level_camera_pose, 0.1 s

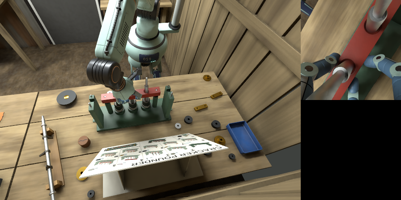R -68 533 392, 21 91 35, 23 31 -92, 41, tips 0 -27 152, 23 18 147, -22 18 147. Base. Camera 685, 3 82 57, 100 -4 0
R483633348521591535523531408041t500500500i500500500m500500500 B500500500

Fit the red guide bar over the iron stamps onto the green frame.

R483634348521591536523531408027t500522492i500491501m495489501
